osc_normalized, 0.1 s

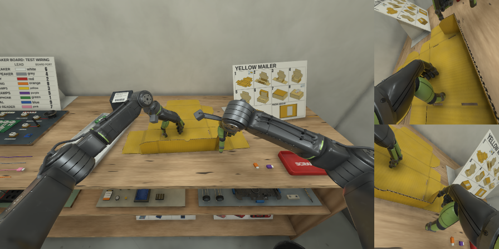R 519 -137 67, -1 0 -100, 98 -20 -1, 57, tips 15 -3 124, 14 95 125, 6 44 75, -10 40 66, -21 39 59. L 616 68 17, 1 0 -100, -39 92 0, 52, tips 15 -13 124, 21 -80 125, 4 -80 125, -12 -81 122, -27 -83 109. Base. Head 0 39. Camera 104 -1 482, 78 0 -63, 0 -100 0

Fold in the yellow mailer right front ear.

[0.009, 0.087, 0.002, 0.000, 0.000, 0.000, -0.21, 0.000, 0.000, 0.000, 0.002, 0.007, 0.001, 0.000, 0.000, 0.000, 0.000, 0.000, 0.000, 0.000, 0.000, 0.000, 0.000, 0.000, 0.000, 0.000, 0.000, 0.000, -0.02, 0.000, 0.000, 0.000, 0.000, 0.000, 0.000, 0.000, -0.008, 0.001, 0.000, 0.000, 0.000, 0.000, 0.000, 0.000, 0.000, 0.000, 0.000, 0.000, 0.000]
